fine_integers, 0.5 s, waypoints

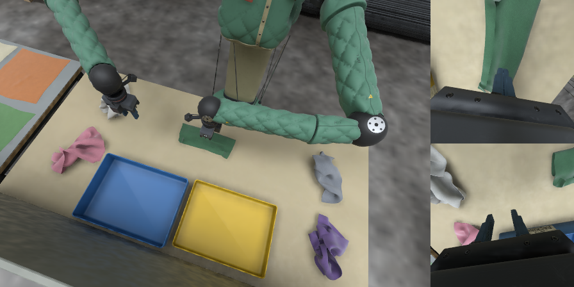R 685 -353 147, -1 1 -100, -2 100 1, 38. L 629 -29 67, -1 0 -100, -100 2 1, 0. Base. Camera 988 83 847, -39 -9 -92, -31 95 4
68455,-35344,14729,383,-31350,-85,3809,62875,-2942,6733,21936,-22436,-157,0,0,0,0

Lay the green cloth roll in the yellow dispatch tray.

67302,-31207,13775,3924,-31090,-86,4589,62694,-2003,6601,21928,-22413,-53,2680,6,-1,-1
